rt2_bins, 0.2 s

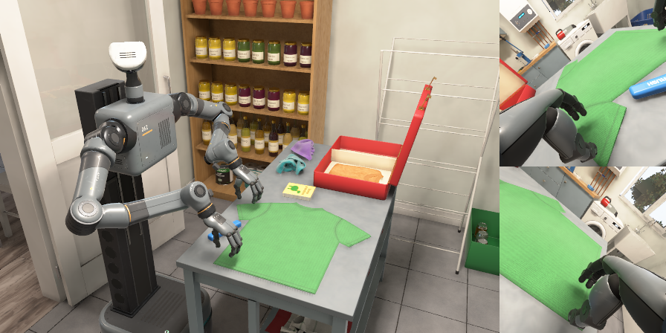R 495 -161 852, 0 0 -100, 100 -1 0, 51, tips 17 13 124, 27 81 125, 6 80 125, -16 80 121. L 421 165 855, 0 -1 -100, -100 1 0, 53, tips 17 -13 124, 27 -81 124, 6 -84 124, -16 -83 121. Base. Camera 1079 -1217 1748, -38 81 -44, 91 41 -2

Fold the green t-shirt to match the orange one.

0 127 127 121 128 128 128 140 128 130 128 128 126 128 128 126 128 128 126 128 125 128 121 128 128 128 129 128 126 128 128 130 128 128 131 128 128 129 128 128 128 128
